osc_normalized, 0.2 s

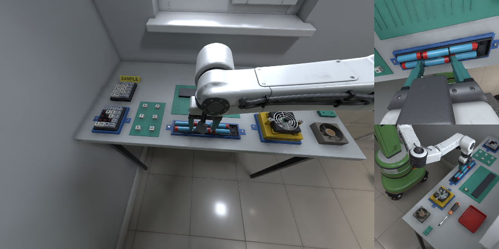R 744 203 42, 0 0 -100, 14 -99 0, 70. Base. Camera 509 209 424, 51 11 -85, 21 -98 0

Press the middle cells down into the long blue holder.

[0.006, 0.002, 0.001, 0.000, 0.000, 0.000, -0.50, 0.000, 0.000, 0.000]
